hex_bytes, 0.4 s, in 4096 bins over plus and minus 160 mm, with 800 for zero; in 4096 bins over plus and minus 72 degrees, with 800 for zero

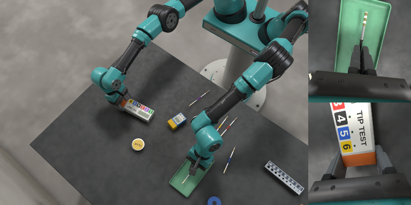R -216 1338 643, 40 89 -23, -50 0 -87, 60. L 96 1321 317, -29 89 -36, -78 1 63, 4. Camera 2210, -5 90 43, 100 5 0

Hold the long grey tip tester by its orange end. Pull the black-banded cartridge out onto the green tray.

8117FC7DE7FD80280282B7B580388B7F8805804FFF
